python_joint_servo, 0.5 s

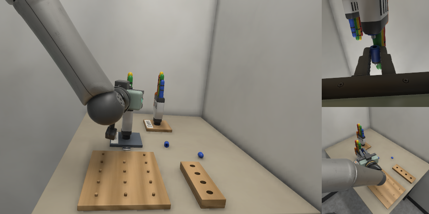R joints 35 54 22 98 74 78 -146, 602 47 165, 24 97 0, -97 24 1, 16. Torso joints 497. Base. Camera 577 -678 281, 17 96 -20, 98 -15 10
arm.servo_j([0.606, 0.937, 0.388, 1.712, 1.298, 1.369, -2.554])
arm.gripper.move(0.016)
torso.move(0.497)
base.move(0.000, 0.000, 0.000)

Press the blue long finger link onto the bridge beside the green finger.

arm.servo_j([0.606, 0.957, 0.387, 1.707, 1.300, 1.367, -2.573])
arm.gripper.move(0.000)
